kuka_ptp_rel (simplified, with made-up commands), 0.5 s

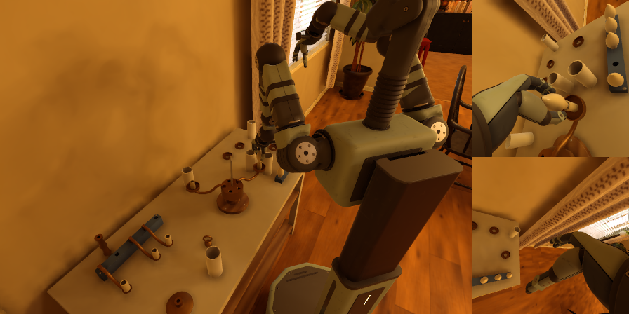R joints 148 -7 56 54 73 -38 -30, 555 -12 1331, 0 0 -100, 100 0 0, 81, tips 13 -11 103, 20 89 104, 5 90 105, -9 34 55. L joints 140 4 7 137 11 32 5, 427 197 967, -2 1 -100, -100 -3 2, 39, tips 13 -13 105, 20 -65 105, 5 -65 105, -8 -34 56. Torso joints 794. Base. Camera -432 515 1642, 78 -18 -60, -25 -97 -2

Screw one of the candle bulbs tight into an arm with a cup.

R: PTP_REL {A1 0.01, A2 -0.23, A3 -0.30, A4 -0.50, A5 0.01, A6 -0.38, A7 -0.26}
L: PTP_REL {A1 -4.50, A2 -11.87, A3 16.73, A4 -10.47, A5 32.92, A6 -32.15, A7 62.51}
L: GRIP(39.1)
SET_torso({t1 -1.1})
